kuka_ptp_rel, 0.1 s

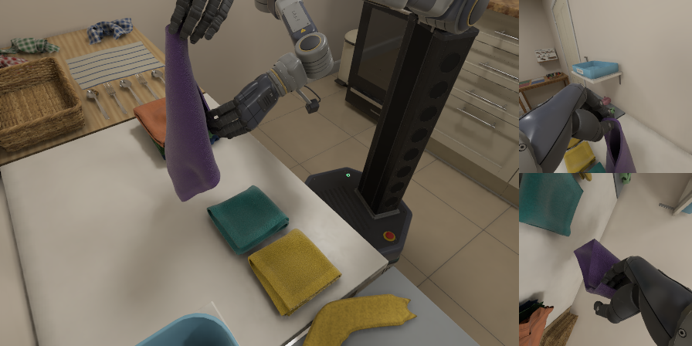R joints -26 82 -94 59 20 -75 11, 569 196 980, 75 -50 -43, 49 86 -15, 31, tips 15 24 124, 21 70 125, 4 70 125, -12 70 121, -28 72 109. L joints 21 111 -90 77 41 -116 130, 623 237 1201, 59 32 -74, -1 -91 -40, 0, tips 15 -39 124, 22 -50 126, 4 -46 125, -12 -47 122, -27 -83 110. Torso joints 560. Base. Camera 651 783 1415, -20 -67 -71, -96 28 0

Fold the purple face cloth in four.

R: PTP_REL {A1 0.90, A2 0.01, A3 -0.01, A4 1.15, A5 -0.26, A6 0.12, A7 0.18}
L: GRIP(0.2)
